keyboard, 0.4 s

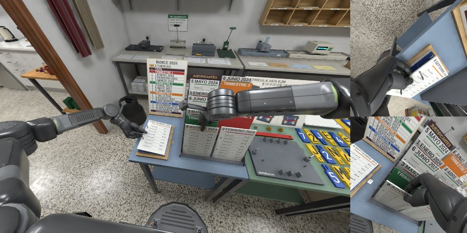R 121 401 331, -1 100 -7, 16 7 98, 1, tips 15 38 125, 24 54 126, 6 54 125, -10 40 66, -22 40 59. L -176 553 414, 94 30 -18, 29 -95 -10, 0, tips 15 -40 125, 24 -55 125, 6 -54 126, -10 -43 56, -22 -42 51. Base. Head 8 45. Camera 600, 0 71 70, 100 0 0

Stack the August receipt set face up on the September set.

R> k3 j1 x1 thumb 1 12 -6 index -2 -8 -4 middle 0 -6 -3 ring 0 0 -5 little 1 1 -4 L> d1 f5 i2 j13 thumb -1 1 1 index 0 1 -1
